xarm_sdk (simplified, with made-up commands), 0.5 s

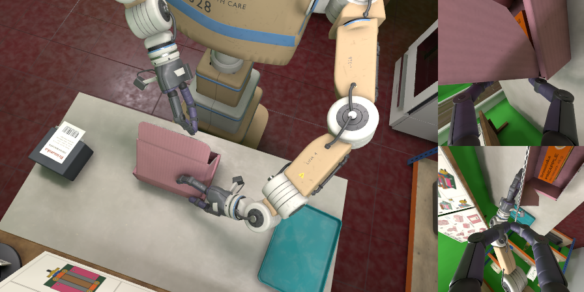R 420 64 293, 47 59 -66, -79 -5 -62, 0, tips 0 -8 145, 0 5 146. L 522 91 103, -1 -82 -57, 27 54 -79, 62, tips 0 40 146, 0 -39 147. Base. Camera 650 189 854, -35 -9 -93, -39 92 6
right.set_servo_cartesian([420.0, 63.7, 292.9, -136.8, 25.9, -63.8])
right.set_gripper_position(0)
right.move_thumb(0.0, -8.3, 145.1)
right.move_index(0.0, 5.1, 146.3)
left.set_servo_cartesian([522.3, 90.6, 103.5, -125.5, 12.5, 170.4])
left.set_gripper_position(419)
left.move_thumb(0.0, 39.8, 145.8)
left.move_index(0.0, -39.0, 146.6)
base.move(0.0, 0.0, 0.0)

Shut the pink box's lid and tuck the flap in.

right.set_servo_cartesian([419.4, 62.2, 292.5, -136.9, 25.9, -63.8])
right.set_gripper_position(4)
right.move_thumb(0.0, -5.7, 143.9)
right.move_index(0.0, 1.4, 144.8)
left.set_servo_cartesian([521.9, 90.6, 103.7, -125.5, 12.5, 170.4])
left.set_gripper_position(421)
left.move_thumb(0.0, 40.1, 145.9)
left.move_index(0.0, -39.3, 146.3)
